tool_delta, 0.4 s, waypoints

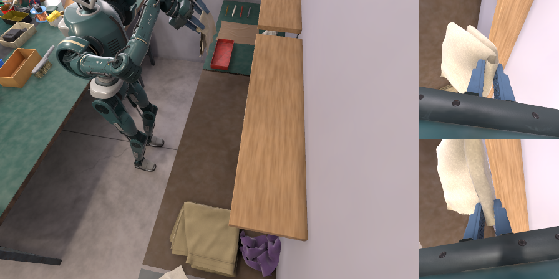R -42 587 924, 75 66 7, 66 -74 -12, 16. L -21 585 1039, 70 66 -27, 66 -74 -12, 15. Base. Camera 1929, 0 85 53, 100 0 0

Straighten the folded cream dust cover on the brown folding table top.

R492453541500500500496 L506453541500500500497 B500500500
